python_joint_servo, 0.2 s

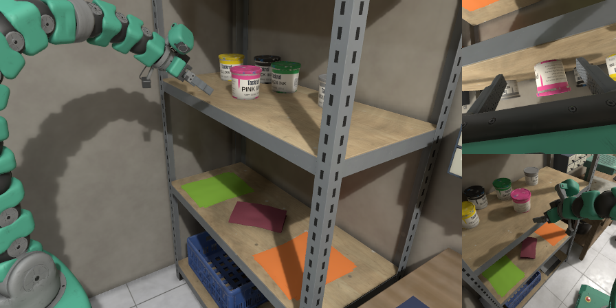R joints -20 0 5 23 -49 17 54, 602 12 1086, 73 -25 -64, 32 95 1, 110. Torso joints 85. Camera -44 -738 1317, 65 63 -42, 70 -72 0
arm.servo_j([-0.346, 0.003, 0.087, 0.402, -0.849, 0.296, 0.946])
arm.gripper.move(0.110)
torso.move(0.085)

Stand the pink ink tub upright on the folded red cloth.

arm.servo_j([-0.359, 0.018, 0.108, 0.364, -0.863, 0.295, 0.840])
